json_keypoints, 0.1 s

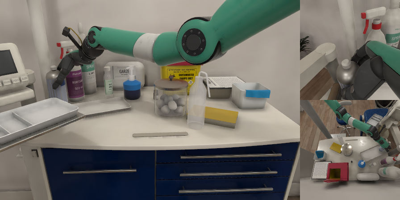R 812 -526 143, 61 20 -77, 31 -95 0, 58, tips 21 19 153, 30 97 154, 5 97 154. Camera 478 309 388, -3 -93 -37, -100 3 -1
{"arm": {"points": [739.5, -550.4, 234.8, 800.4, -489.3, 142.7, 824.5, -563.3, 142.4], "thumb": [21.2, 18.9, 153.2], "index": [29.6, 96.9, 154.5], "middle": [5.1, 97.5, 154.3]}}

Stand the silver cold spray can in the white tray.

{"arm": {"points": [739.4, -550.4, 226.4, 802.8, -496.4, 134.4, 822.3, -556.3, 134.3], "thumb": [24.5, 54.1, 145.0], "index": [29.2, 72.7, 149.7], "middle": [5.8, 84.4, 151.4]}}
